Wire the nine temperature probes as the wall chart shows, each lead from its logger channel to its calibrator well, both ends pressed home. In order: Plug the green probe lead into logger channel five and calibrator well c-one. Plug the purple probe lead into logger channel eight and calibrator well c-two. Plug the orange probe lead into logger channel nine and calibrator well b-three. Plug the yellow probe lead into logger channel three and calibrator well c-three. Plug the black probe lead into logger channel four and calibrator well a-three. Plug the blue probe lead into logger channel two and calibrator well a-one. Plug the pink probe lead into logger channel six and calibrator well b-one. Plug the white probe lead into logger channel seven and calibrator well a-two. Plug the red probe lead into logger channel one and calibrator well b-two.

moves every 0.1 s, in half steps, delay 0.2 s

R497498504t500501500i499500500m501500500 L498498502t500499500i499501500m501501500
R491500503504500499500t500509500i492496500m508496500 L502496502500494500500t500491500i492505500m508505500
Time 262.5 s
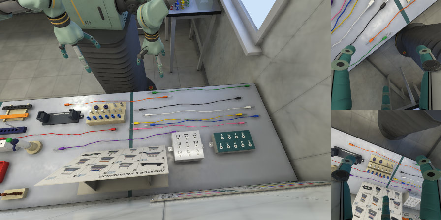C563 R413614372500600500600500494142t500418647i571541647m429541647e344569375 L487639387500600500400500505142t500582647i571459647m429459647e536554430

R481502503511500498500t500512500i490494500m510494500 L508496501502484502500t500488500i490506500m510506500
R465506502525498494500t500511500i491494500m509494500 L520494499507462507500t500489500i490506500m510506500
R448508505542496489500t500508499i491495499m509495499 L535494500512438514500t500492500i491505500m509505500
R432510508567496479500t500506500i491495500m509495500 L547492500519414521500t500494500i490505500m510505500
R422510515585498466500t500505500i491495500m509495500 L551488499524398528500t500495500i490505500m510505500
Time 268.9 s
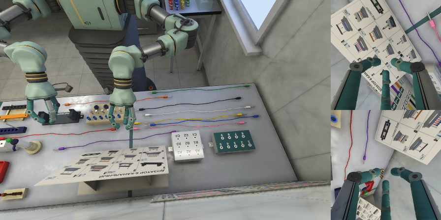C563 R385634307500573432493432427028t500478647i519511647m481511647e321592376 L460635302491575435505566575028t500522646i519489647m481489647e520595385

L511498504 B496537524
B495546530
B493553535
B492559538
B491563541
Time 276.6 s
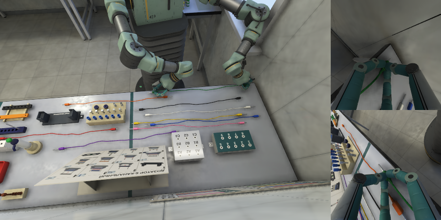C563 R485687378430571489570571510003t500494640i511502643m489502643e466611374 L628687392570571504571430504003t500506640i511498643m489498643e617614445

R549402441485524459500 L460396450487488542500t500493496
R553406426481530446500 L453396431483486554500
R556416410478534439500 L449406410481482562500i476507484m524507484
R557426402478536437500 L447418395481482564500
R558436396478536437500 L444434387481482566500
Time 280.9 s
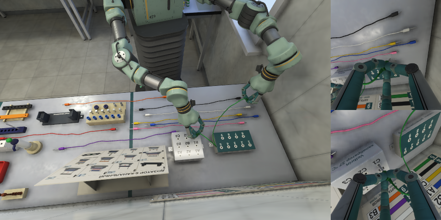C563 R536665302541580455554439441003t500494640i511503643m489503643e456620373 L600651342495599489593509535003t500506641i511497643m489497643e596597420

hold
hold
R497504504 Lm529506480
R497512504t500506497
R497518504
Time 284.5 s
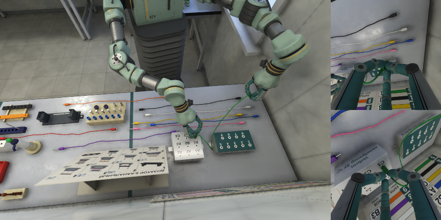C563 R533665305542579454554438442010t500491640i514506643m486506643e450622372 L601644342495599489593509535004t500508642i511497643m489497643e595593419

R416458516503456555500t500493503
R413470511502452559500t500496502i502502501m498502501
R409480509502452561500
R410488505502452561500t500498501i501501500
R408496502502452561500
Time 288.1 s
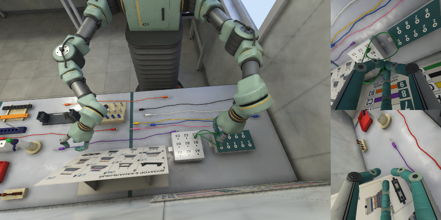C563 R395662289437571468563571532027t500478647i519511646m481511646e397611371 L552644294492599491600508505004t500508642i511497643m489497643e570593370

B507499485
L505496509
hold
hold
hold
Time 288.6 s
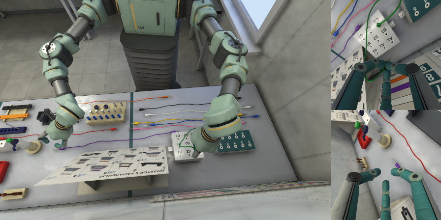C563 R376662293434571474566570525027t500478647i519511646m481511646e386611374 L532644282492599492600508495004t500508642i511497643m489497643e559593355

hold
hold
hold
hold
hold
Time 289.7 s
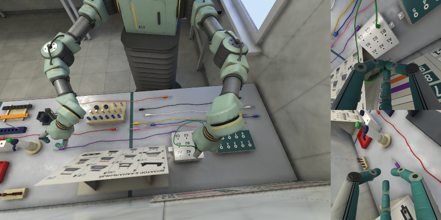C563 R376662293434571474566571525027t500478647i519511646m481511646e387611373 L533644282491599491600508495004t500508642i511497643m489497643e558593355

R502562511 L557458520499482518500
R500578510 L589472527497476528500
R497574508 L610488533496468536500
R493558505 L628514536495462540500
R493538503 L627536538496460544500
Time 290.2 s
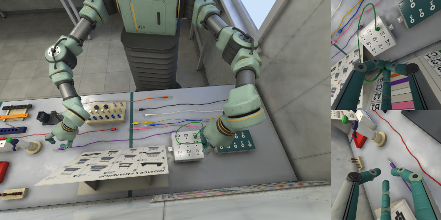C563 R377672294434571475566571525027t500478647i519511646m481511646e388617374 L542637284483598489598518504004t500508642i511497643m489497643e569591359

R496520501 L610574533496460546500
L583602526496460546500e580580567
L552618517495464540500
R497498504 L529614511497468532500
L511598508497480520500
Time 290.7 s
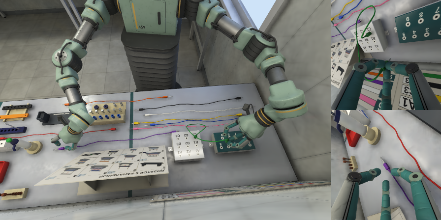C563 R376681294434571475566571525027t500478647i519511646m481511646e391622374 L567648291456587477582549531004t500508642i511497643m489497643e596604375

L505580507498490510500
L501558504i471504481m528503482
L499542504
L497522504
Lm529503481
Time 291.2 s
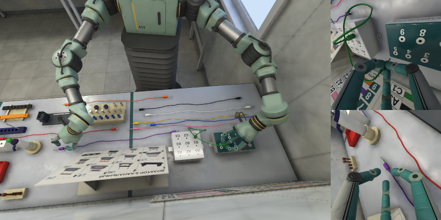C563 R375681294434571475566571525027t500478647i519511646m481511646e390622374 L571669292448579468568561541004t500508643i511497643m489497643e600617382

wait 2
Lm528503482
hold
L498496500
Lm529503481
hold
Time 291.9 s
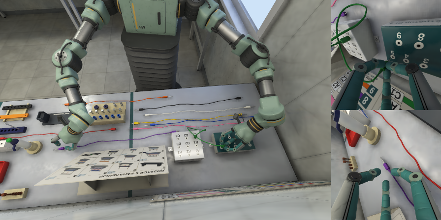C563 R375681294434571475566571525027t500478647i519511646m481511646e390622374 L571673292448579468568561541004t500508643i511497643m489497643e600619382

hold
Lm528503482
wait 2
L502500511
L505504517
L505504515
L501502506
L496502497
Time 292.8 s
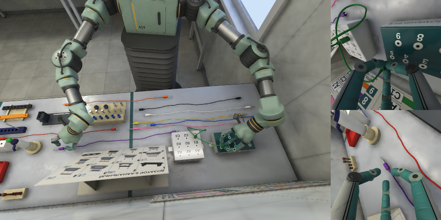C563 R375681294434571475566571525027t500478647i519511646m481511646e390622374 L571673292448579468568561541004t500508643i511497643m489497643e600619382

L495506495
L494508497
L498508502
L497506504t500499499i472503481
hold
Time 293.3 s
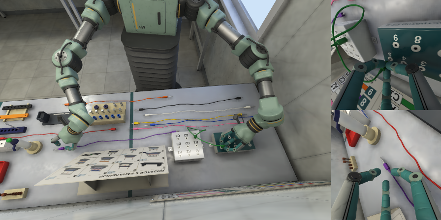C563 R375681294434571475566571525027t500478647i519511646m481511646e390622374 L571675292448579468568561541004t500508643i511497643m489497643e600620382

Lm528503482
L497504504
Li472504482
hold
L499508504
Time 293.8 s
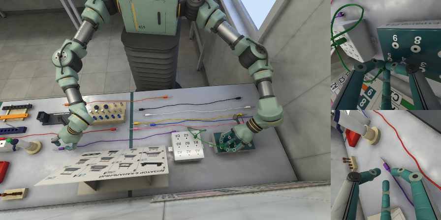C563 R375681294434571475566571525027t500478647i519511646m481511646e391622374 L572675292447579468567562541004t500508642i511496643m489496643e599620381

L499514504
L499520506
L499522506t500490493i478511485m522510485
hold
L499516504
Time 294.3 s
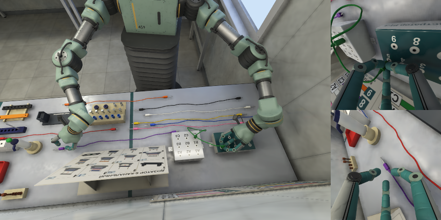C563 R375681294434571475566571525027t500478647i519511646m481511646e391622374 L572677292447579468567562541004t500507642i511496643m489496643e599621381

L497514504t500495497i477510485m523510485
hold
Lt500496498i476509484m523509484
hold
L497502504
L497494504t500497499i481507489m518507489
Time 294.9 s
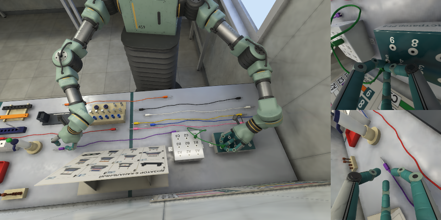C563 R375681294434571475566571525027t500478647i519511646m481511646e391622374 L572677292447578467567562541001t500504639i511497643m489497643e599622382

Lt500499500i493502497m507502497
L497494504t500500499i500499500m500499500
L497496504t500502499i502498500m499498500
Lt500503500i502498500m498498500
hold
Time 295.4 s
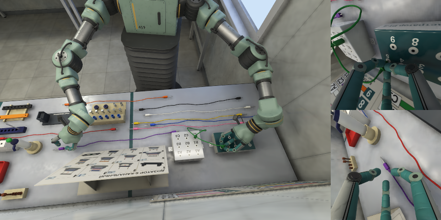C563 R376681294434571475566571525027t500478647i519511646m481511646e391622374 L572677292448579468568561541004t500505639i513497644m488497644e599621382

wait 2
L497494504
L499484504
L499474506t500509507i500496503m499496503
L499466506t500508507i500497503m500497503
L499468506t500506506i499498503
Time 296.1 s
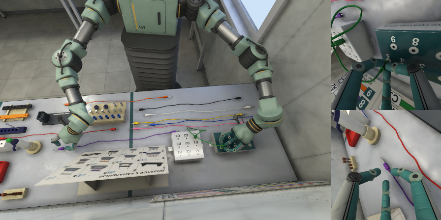C563 R375681294434571475566571525027t500478647i519511646m481511646e390622374 L572676292448579468568561541008t500507640i514495643m486495643e600621382

L501478504t500500502i497501501m503501501
Lt500498499i496502498m504502498
Lt500490495i487507493m513507493
Lt500495500i496502500m504502500
Lt500498501i499500502m501500502
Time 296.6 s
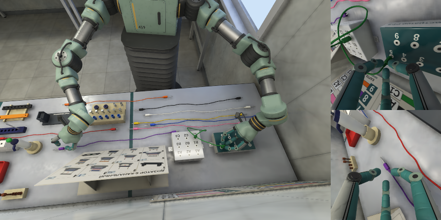C563 R375681294434571475566571525027t500478647i519511646m481511646e390622374 L572671293448579468568561541010t500513646i512494646m488494646e601619383

L497496504t500500502i505497503m494496503
Lt500497501m495497501
hold
Lt500496500i502499500
Lt500498498i496502498m504502498
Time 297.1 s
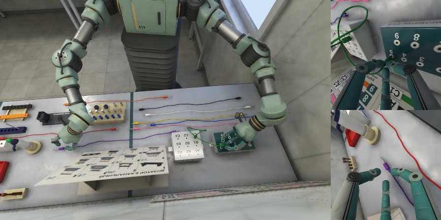C563 R376681294434571475566571525027t500478647i519511646m481511646e390622374 L572671293448579468568561541007t500509646i511494646m489493646e601619383

Lt500491494i486508492m513508493
Lt500499500i496502500m503502500
Lm501501502
Lt500498502i499501502m500501502
Lt500496500i496503500m503502500
L497498504t500495500i495503500m505503500
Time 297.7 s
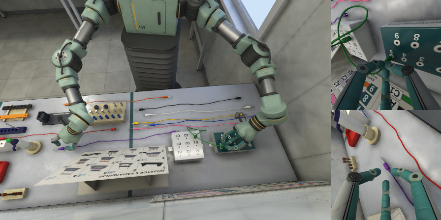C563 R376681294434571475566571525027t500478647i519511646m481511646e390622374 L572671293448579468568561541002t500505646i509494647m490494646e601619383

L499506504i496503499
L501514504i498501498m501501499
L501522504t500491495i489507493m510506494
L499524504t500491495i489507494e488508488
L499530504
L499536504
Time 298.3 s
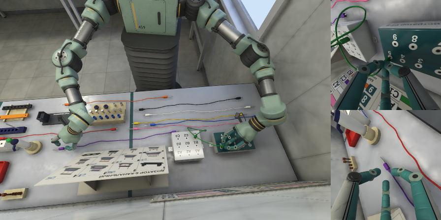C563 R375681294434571475566571525027t500478647i519511646m481511646e391622374 L573673293447579468567561541000t500503648i508495648m491494648e601620383

hold
L499536504
L497534504
hold
hold
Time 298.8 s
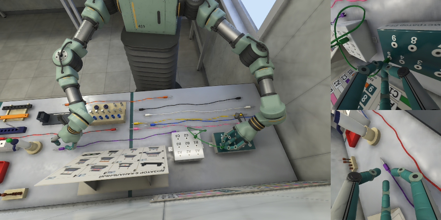C563 R375681295434571475566571525027t500478647i519511646m481511646e391622374 L573673293446577466566563540001t500498645i507491648m491491648e601620383

L497538504
L497540504
L497542504
hold
Lt500498499
hold
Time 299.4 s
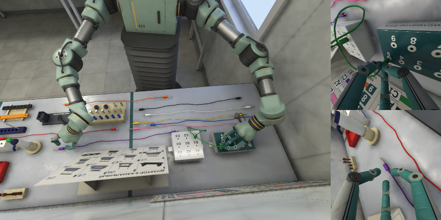C563 R375681295434571475566571525027t500478647i519511646m481511646e391622373 L573674293446577466566564539003t500497645i507490648m490490648e600620383

hold
L495544505
L495548505
hold
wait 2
L495552505
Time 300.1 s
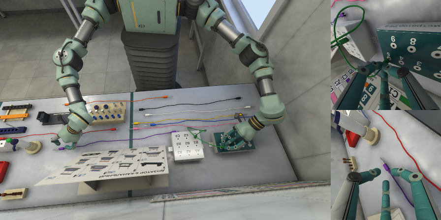C563 R375681295434571475566571525027t500478647i519511646m481511646e392622373 L573674293446576465566564539004t500497645i507489648m490489648e601621383

L495554505
L495556507
L495554505
hold
hold
hold
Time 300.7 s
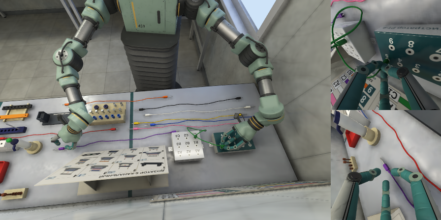C563 R375681295434571475566571525027t500478647i519511646m481511646e392622373 L574676294446576465566564539006t500496644i509490649m490488648e601621383

Lt500498499m516509493
Li485507492m515508492
L493506505t500498499i490505495m510505495
L493486503498500500500t500499500i498502499m502501499
L497466504496500501500t500501500i501500500m499499500
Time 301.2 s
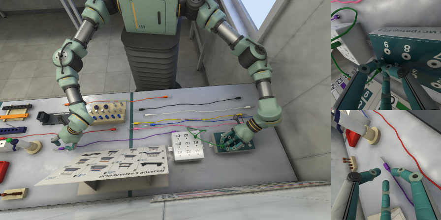C563 R375681294434571475566571525027t500478647i519511646m481511646e391622374 L574679294447578467567562541002t500496644i510495648m489495649e600622383

L499454504495498503500t500503500i501498500m498498500
L500446510t500511500i503496499m496496499
L497442520498500500500t500521501i508493498m491494498
L489434529499504494500t500522502m492494498
L470430542499514480500i505496499m496497499
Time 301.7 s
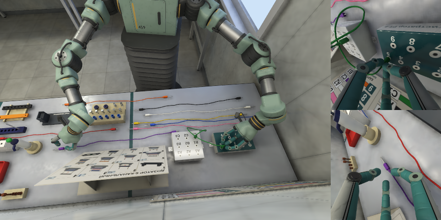C563 R375681294434571475566571525027t500478647i519511646m481511646e390622374 L574673294446577465566564540006t500502644i513494649m485493648e603620385

L450438552501522462500t500507501
L429452559501530447500m501500500
L416468561500536439500m501500500e486456473
L407484559501538435500
L403496554499538433500
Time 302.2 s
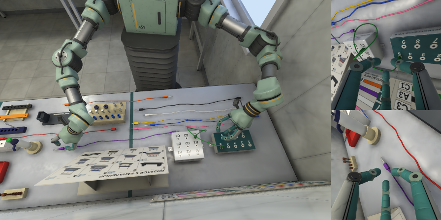C563 R376681294434571475566571525027t500478647i519511646m481511646e391622374 L567661303459586471581549532028t500521646i519489647m480489647e608611389

L400504550499538433500
L399510543501538435500
L398514539501538435500
L397518535501538435500
L396520529499538433500
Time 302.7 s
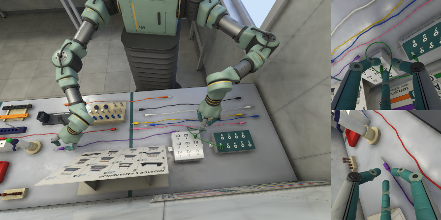C563 R375681294434571475566571525027t500478647i519511646m481511646e391622374 L547661315499597477600502504028t500522646i519489647m480489647e598604377

L394524524499538433500
L395528518499538433500
L396532514501538437500
L399538507502534443500
L406544502500528453500
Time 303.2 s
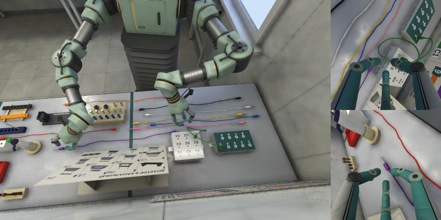C563 R375681294434571475566571525027t500478647i519511646m481511646e390622374 L525666320540587471585453476028t500522646i519489647m480489647e567598358

L425552497499516469500
L446552495500508486500
L473546493
L493534495
L502518498
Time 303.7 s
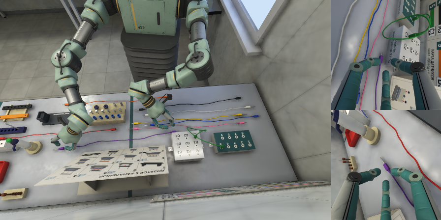C563 R375681294434571475566571525027t500478647i519511646m481511646e390622374 L506677319560570462559429462028t500522646i519489647m480489647e534604352

hold
hold
hold
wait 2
L504498501
hold
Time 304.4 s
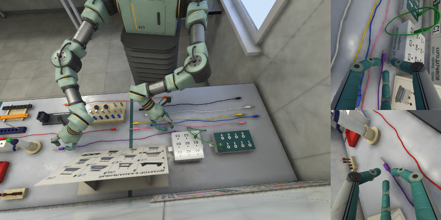C563 R375681294434571475566571525027t500478647i519511646m481511646e390622374 L505681319560571462559429461028t500522646i519489647m480489647e533608352

hold
hold
R492502501
R482508497500498500500 L504498501
R473516493500496500500 L513506496498498500500e512522502
R471520491500494500500 L522516488
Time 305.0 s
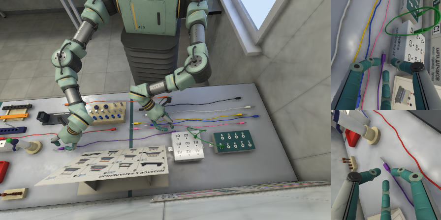C563 R375681294434571475566571525027t500478647i519511646m481511646e390622374 L505681319560571462559429461028t500522646i519489647m480489647e533608352

R471524491500494500500 L531528483498496502500
R475522492 L534532481500496502500
R483520495 L531532485
R488516498 L522526492
R494512501 L513518496
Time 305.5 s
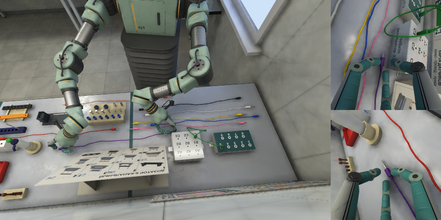C563 R368687291435571473566570528027t500478647i519511646m481511646e391625374 L510685316560571463560429463028t500522646i519489647m480489647e537614353

R497508504t500503500i498499500m502499500 L506512499t500497500i497502500m503502500
R499508504t500506498i494497498m506497498 L504508501t500494498i492504497m507504497
Rt500513494i486493493m514493493 L504508501t500488495i484508492m515508493
Rt500518491i478489487m522489487 Lt500482491i477512486m523511486
Rt500519490i477488485m523488485 Lt500482490i476512484m523512484
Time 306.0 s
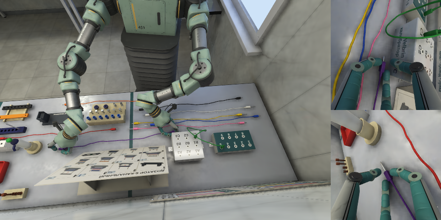C563 R366690291435571473565571527022t500481646i517508645m483508645e394626373 L513689314560571463561429463021t500519646i517492646m483492646e539617354

Rt500512493 Lt500487493i477510485m523510485
Rt500510495i478492486 L501494504t500492496i476509484
R505486507i477492485m521492486 L499486504m523509485
R509474508t500508496 L499472506
R519452509m522492486e490474498 L498452512i475509483
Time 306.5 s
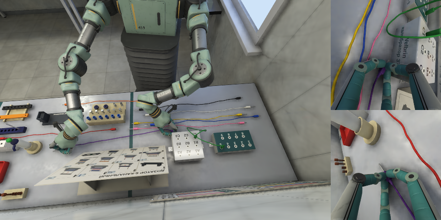C563 R366690290435571473565571527004t500493640i512502643m489502642e394627373 L513690314560571463561430463003t500506640i511498643m489497643e539618354

R531436511e488466498 L503434519500498502500i475508483m523508485
R553420513499502496500i476492485m522493486e491458494 L515412529500494512500
R571410514500506490500i476493484 L534400538500488524500
R593402514497512479500 L563390545501480543500
R609398513497516471500 L587390548500472557500
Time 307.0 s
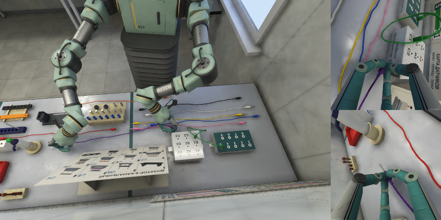C563 R371681291435571473566570527003t500494641i512502643m489502642e390621374 L513680316559572464562431464003t500506641i511498643m489497643e541608353

R622404513496520465500m523493485 L610396545501468565500m523508485e705458570
R628410512495522461500t500507496 L623406542503466567500i474507482
R630418512495524459500i475493484m523494485 L633418527503466567500m524507485
R632422511495522459500 L640428512503466567500t500493496
R634428511495522459500i475494483 L642440488501468567500
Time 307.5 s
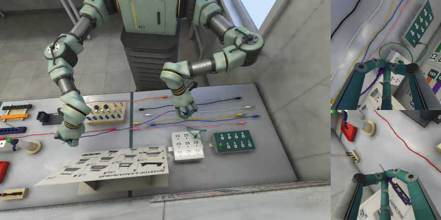C563 R395661294449583477582555516003t500494641i512502643m490503642e393610371 L531658326531591473590463479003t500506641i511498643m489497643e579593364

R634434511495522459500 L644452468501468567500
R636440513495524459500 L639474445501468567500i473506482
R636444511495524459500t500506497 L632496429501466567500t500494497
R638450512495522457500i474494483 L617530421501468567500
R638454512495522457500m524494485 L603560420499468565500i473506481m524507484
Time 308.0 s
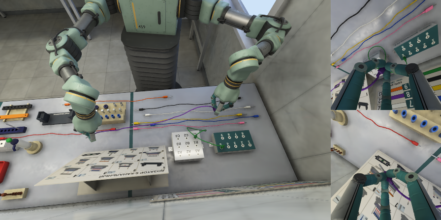C563 R427645296474595480597526498003t500494640i512503643m490503642e403600366 L562646323486596477599515504003t500506640i511498643m489496643e611598393

R640460512495522457500i474494482m524494484 L578588434499472555500
R642462512495522459500t500505497 L553602452499478542500i472506481
R644470515495522459500 L527600474500486526500
R644476515495522459500e558496494 L510588488m525508484
R646484515493522458500i473494482e556506495 L501564496t500495497
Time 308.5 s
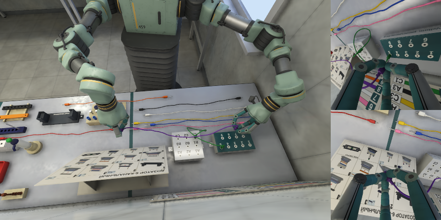C563 R460636297502598479598493481003t500494641i511503643m490503643e415595364 L583659306450581470578557525003t500506641i511498643m489496643e613609395

R646492513493524458500 L498546500i472506480
R646506515493522456500t500504497i473494481 L498524502m525508483
R644520515495522457500t500504498m525494483 Lt500495498
R638540514495522459500 Lt500496498i471506480
R630558512494520462500t500504498
